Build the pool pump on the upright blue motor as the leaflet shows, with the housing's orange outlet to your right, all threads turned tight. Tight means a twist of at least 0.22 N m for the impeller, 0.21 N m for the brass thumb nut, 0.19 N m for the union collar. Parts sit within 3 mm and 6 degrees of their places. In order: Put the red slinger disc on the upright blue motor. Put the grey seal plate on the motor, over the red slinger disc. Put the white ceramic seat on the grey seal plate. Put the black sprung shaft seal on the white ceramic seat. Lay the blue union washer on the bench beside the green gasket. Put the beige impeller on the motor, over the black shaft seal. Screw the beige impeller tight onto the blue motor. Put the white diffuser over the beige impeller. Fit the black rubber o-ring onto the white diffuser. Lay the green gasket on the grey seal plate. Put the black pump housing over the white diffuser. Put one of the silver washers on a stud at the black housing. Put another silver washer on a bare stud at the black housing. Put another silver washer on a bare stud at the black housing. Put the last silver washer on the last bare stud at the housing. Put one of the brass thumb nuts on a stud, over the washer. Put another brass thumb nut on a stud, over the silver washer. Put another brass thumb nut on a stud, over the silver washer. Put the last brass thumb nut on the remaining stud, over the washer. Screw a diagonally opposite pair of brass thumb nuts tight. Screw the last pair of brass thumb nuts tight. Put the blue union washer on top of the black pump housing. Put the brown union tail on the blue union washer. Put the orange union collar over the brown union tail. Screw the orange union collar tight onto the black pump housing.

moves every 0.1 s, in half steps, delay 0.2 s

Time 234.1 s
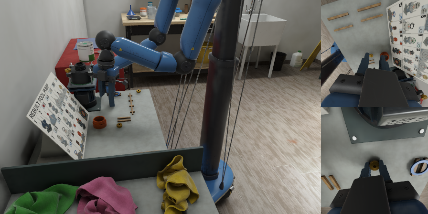C530 R428678567500600500474500597027e497585591 L443620481492600499404493525032e523586491

R496386502
R490376503
R484374505
R476374505
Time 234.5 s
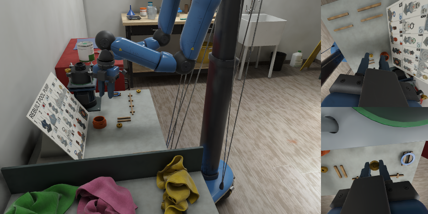C530 R427654567499600500474500597027e503587593 L443620481492600499404493525032e523586491

R466376508
R453380512500500502500
R439390515498500506500
R419408520498500508500
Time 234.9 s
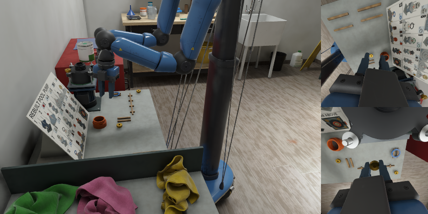C530 R421630569499600500474500597027e496585592 L443620481492600499404493525032e523586491

R399432525
R387460528502500496500
R381482530501500490500
R384498532502500494500
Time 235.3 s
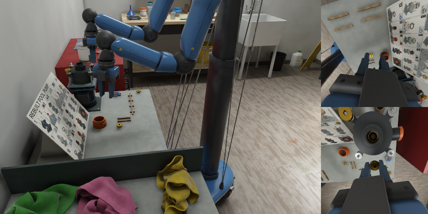C530 R402612574496600499474500597027e476576590 L443620481492600499404493525032e523586491

R393506530
R429516520
R464524510
R486520503
